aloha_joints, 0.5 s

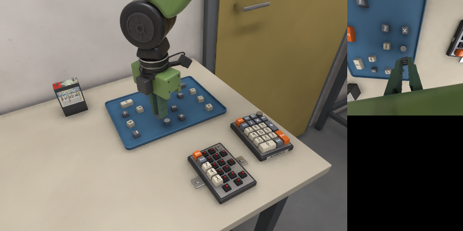R joints 1 36 103 0 40 116, 841 -9 49, 1 0 -100, -89 45 -1, 14. Torso joints 551. Base. Camera 655 434 452, 24 -72 -65, -96 -28 -5
[0.011, 0.633, 1.800, -0.002, 0.704, 2.032, 0.14, 0.551, 0.000, 0.000, 0.000]

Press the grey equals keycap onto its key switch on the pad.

[-0.041, 0.548, 1.998, 0.001, 0.600, 1.329, 0.00, 0.551, 0.000, 0.000, 0.000]
